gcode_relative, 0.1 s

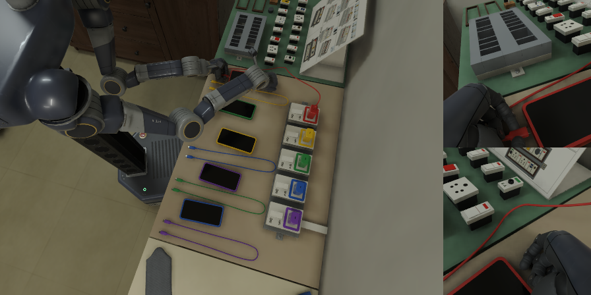R 630 85 4, -21 40 -89, 98 14 -17, 23, tips 16 19 106, 17 72 107, 7 44 74, -10 40 66, -21 39 59. L 483 146 -4, 40 -17 -90, -39 -92 0, 0, tips 18 -36 106, 18 -58 108, 7 -44 66, -10 -40 59, -21 -40 53. Base. Camera 395 -549 920, 2 36 -93, 99 -15 -4

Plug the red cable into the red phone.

T1 G91 G1 X0.0 Y0.0 Z0.0 A0.0 B0.0 C0.0 S25.7
T1 M100 (thumb) -0.2 1.5 -0.7
T2 M100 (middle) 0.0 -1.0 -0.9
